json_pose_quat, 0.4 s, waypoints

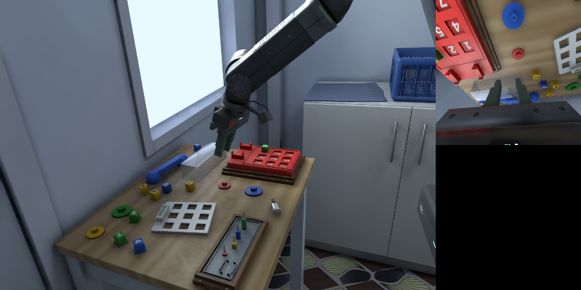R 645 -57 95, 33 -8 -94, 23 97 0, 28. Camera 372 647 430, 35 -85 -39, -94 -34 -8
{"arm": {"position": [0.645, -0.057, 0.095], "rotation": [0.173, 0.115, 0.978, -0.022], "gripper": 0.028}}

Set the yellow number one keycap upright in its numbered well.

{"arm": {"position": [0.696, 0.013, 0.080], "rotation": [0.166, 0.156, 0.973, -0.029]}}
